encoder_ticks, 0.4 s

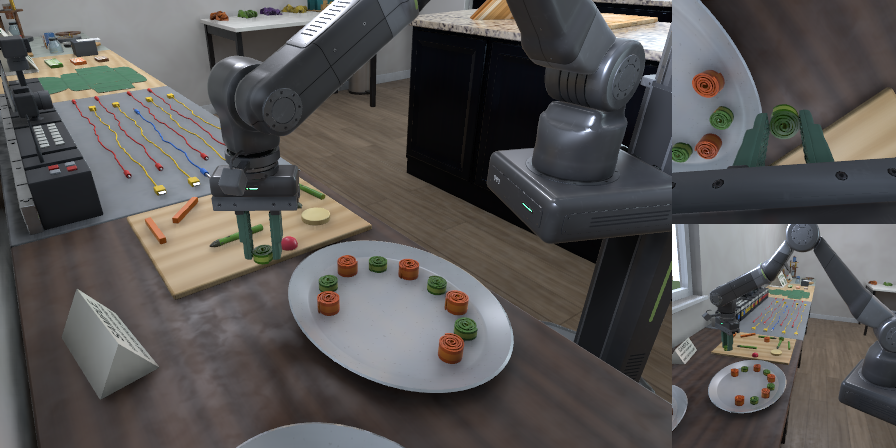R joints -24 57 64 0 59 -56, 653 194 95, 0 0 -100, 98 -17 0, 29. Torso joints 452. Camera 631 793 461, -12 -87 -49, -99 15 -2
1774,2700,2771,2047,2719,1412,29,452

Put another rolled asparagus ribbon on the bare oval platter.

1676,2668,2872,2050,2652,1508,27,452
